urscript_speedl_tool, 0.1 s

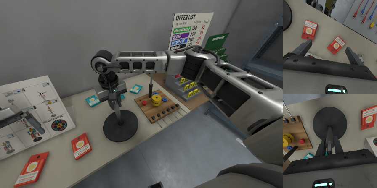R -118 336 286, 0 100 0, -83 0 -56, 24. L -418 342 124, 30 91 -29, -70 0 -71, 110. Base. Head -16 43. Camera 505, 0 68 74, 100 0 0

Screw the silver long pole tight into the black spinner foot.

speedl(in_tool([0.000, 0.000, 0.000, 0.00, 0.00, 2.15]), a=5) # right
rq_move(254) # right
speedl(in_tool([0.000, 0.000, 0.000, 0.00, 0.00, 0.00]), a=5) # left
rq_move(0) # left
set_base([0.000, 0.000, 0.00])
set_head([0.00, 0.00])
